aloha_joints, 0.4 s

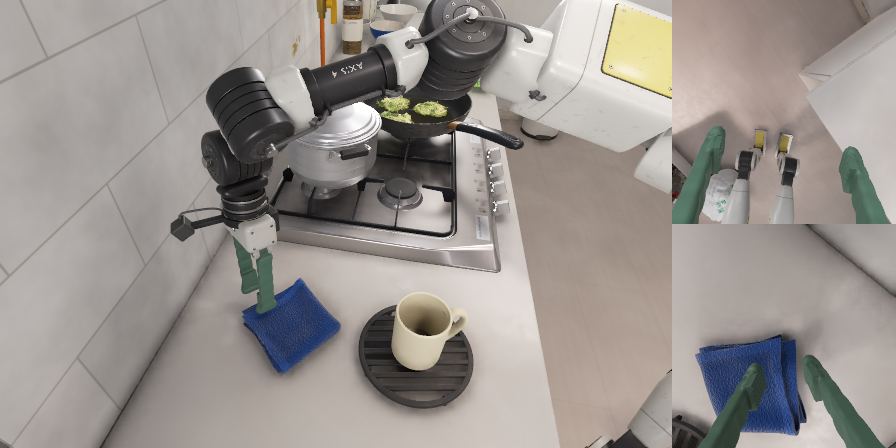R joints -35 134 43 51 -68 39 94, 669 -606 914, 9 15 -98, 5 -99 -15, 42. L joints 163 -2 -111 94 -64 38 -172, 513 -17 1035, 0 0 -100, 0 -100 0, 124. Torso joints 348. Camera 791 -181 1456, -40 -62 -67, -84 55 0
[2.844, -0.038, -1.942, 1.642, -1.118, 0.658, -3.009, 1.00, -0.606, 2.341, 0.751, 0.885, -1.185, 0.685, 1.646, 0.34, 0.348]

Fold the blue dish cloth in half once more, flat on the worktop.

[2.844, -0.038, -1.943, 1.641, -1.118, 0.658, -3.010, 1.00, -0.624, 2.349, 0.743, 0.857, -1.172, 0.717, 1.626, 0.30, 0.348]
